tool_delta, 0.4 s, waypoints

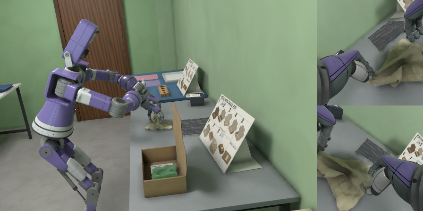R -84 717 1770, 1 100 0, 100 -1 0, 43, tips 15 18 124, 21 75 125, 4 76 126, -13 76 122. L -82 718 1947, 4 100 0, -100 4 0, 0, tips 16 -38 125, 21 -51 126, 6 -48 126, -12 -47 122. Base. Camera 779, -3 33 95, 100 9 0

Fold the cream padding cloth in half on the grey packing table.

R503506512t500500500i500501501m500500500r500500499 L500500500t502466483i498519491m499510494r500500500 B500500500
